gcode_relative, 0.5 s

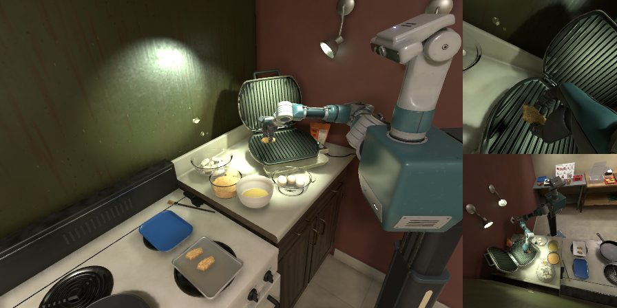R 349 -592 155, 5 -12 -99, 40 -91 13, 21, tips 15 27 125, 24 64 126, 6 64 125, -10 41 62, -21 40 56. Base. Camera 394 557 714, 11 -87 -49, -99 -9 -7

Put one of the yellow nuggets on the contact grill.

G91 G1 X-13.0 Y-44.8 Z-3.9 A-0.8 B-0.5 C-5.5 S7.0
M100 (thumb) 0.5 1.3 -0.9
M100 (ring) 0.1 0.0 1.6
M100 (little) -0.5 0.1 1.9
